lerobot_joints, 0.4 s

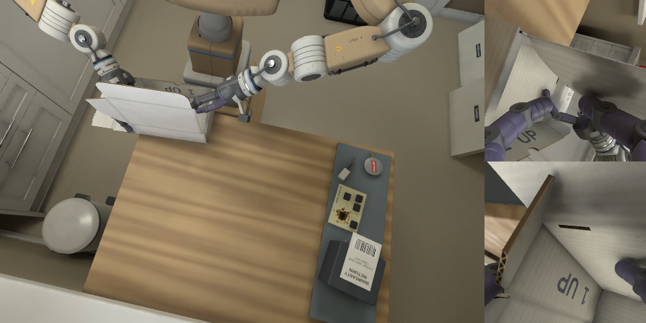R joints 55 49 -82 116 -21 -31 -43, 438 -118 865, 55 56 -62, -83 41 -37, 84, tips 0 -48 146, 0 52 146. L joints 72 48 -88 118 -26 -11 -88, 411 57 954, 33 -78 -53, 44 -37 82, 22, tips 0 20 146, 0 -19 147. Torso joints 493. Base. Camera 703 215 1547, -28 -2 -96, -21 98 5
{"right_j1.pos": 54.7, "right_j2.pos": 49.1, "right_j3.pos": -82.2, "right_j4.pos": 116.0, "right_j5.pos": -20.7, "right_j6.pos": -31.1, "right_j7.pos": -43.4, "right_grip.pos": 66, "right_thumb_x.pos": 0.0, "right_thumb_y.pos": -48.1, "right_thumb_z.pos": 146.3, "right_index_x.pos": 0.0, "right_index_y.pos": 52.0, "right_index_z.pos": 145.8, "left_j1.pos": 72.4, "left_j2.pos": 47.8, "left_j3.pos": -87.7, "left_j4.pos": 118.2, "left_j5.pos": -26.0, "left_j6.pos": -10.9, "left_j7.pos": -88.0, "left_grip.pos": 17, "left_thumb_x.pos": 0.0, "left_thumb_y.pos": 19.8, "left_thumb_z.pos": 145.7, "left_index_x.pos": 0.0, "left_index_y.pos": -18.8, "left_index_z.pos": 146.6, "t1.pos": 492.7, "forward.pos": 0.0, "left.pos": 0.0, "turn_left.pos": 0.0}

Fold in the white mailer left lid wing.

{"right_j1.pos": 53.2, "right_j2.pos": 48.3, "right_j3.pos": -83.3, "right_j4.pos": 115.2, "right_j5.pos": -18.3, "right_j6.pos": -33.5, "right_j7.pos": -47.9, "right_grip.pos": 56, "right_thumb_x.pos": 0.0, "right_thumb_y.pos": -41.4, "right_thumb_z.pos": 146.5, "right_index_x.pos": 0.0, "right_index_y.pos": 54.9, "right_index_z.pos": 146.5, "left_j1.pos": 73.8, "left_j2.pos": 40.0, "left_j3.pos": -87.0, "left_j4.pos": 104.3, "left_j5.pos": -27.1, "left_j6.pos": -5.0, "left_j7.pos": -89.8, "left_grip.pos": 19, "left_thumb_x.pos": 0.0, "left_thumb_y.pos": 21.3, "left_thumb_z.pos": 145.6, "left_index_x.pos": 0.0, "left_index_y.pos": -18.3, "left_index_z.pos": 146.1, "t1.pos": 492.0, "forward.pos": 0.0, "left.pos": 0.0, "turn_left.pos": 0.0}
